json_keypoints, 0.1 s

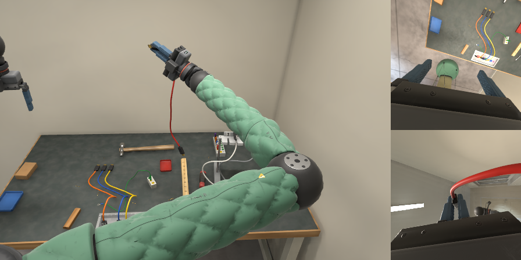R 836 -520 691, 52 72 46, 25 38 -89, 10. L 758 -31 525, 0 0 -100, 0 -100 0, 110. Camera -153 -491 1003, 82 -15 -56, -16 -99 3
{"right": {"points": [773.0, -606.1, 636.4, 832.0, -525.7, 704.8, 839.7, -514.2, 678.0]}, "left": {"points": [758.3, -31.6, 645.1, 758.0, -96.3, 524.9, 758.0, 33.7, 525.2]}}

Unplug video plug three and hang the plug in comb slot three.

{"right": {"points": [739.4, -659.7, 628.0, 812.9, -588.9, 691.9, 815.2, -578.6, 674.7]}, "left": {"points": [758.3, -31.4, 645.2, 757.9, -96.2, 525.1, 758.0, 33.8, 525.4]}}
